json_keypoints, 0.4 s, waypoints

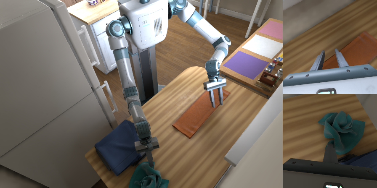R 752 -433 799, 42 -13 -90, -29 -96 0, 0. L 680 125 876, 51 -12 -85, -24 -97 0, 45. Base. Camera 1108 -550 1882, -60 23 -76, 49 86 -12
{"right": {"points": [701.6, -417.4, 906.9, 755.0, -423.8, 799.1, 749.2, -442.9, 799.2]}, "left": {"points": [618.8, 140.2, 978.2, 672.3, 93.9, 876.0, 687.9, 156.5, 876.2]}, "base": [0.0, 0.0, 0.000]}

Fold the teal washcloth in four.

{"right": {"points": [700.0, -352.3, 903.0, 752.7, -358.3, 795.0, 746.9, -377.5, 795.1]}, "left": {"points": [619.1, 140.3, 977.9, 672.6, 93.9, 875.7, 688.2, 156.6, 875.9]}}
